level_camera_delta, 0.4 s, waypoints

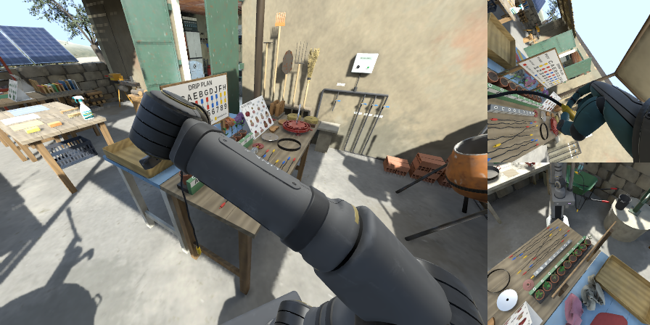R -87 177 380, 23 79 57, -29 -50 81, 2, tips 15 28 91, 17 48 91, 5 38 53. Base. Head -20 34. Camera 1513, 0 56 83, 100 0 0

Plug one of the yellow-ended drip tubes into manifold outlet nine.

R500500501500500500498t501507497i501492496m500500500 B488446534
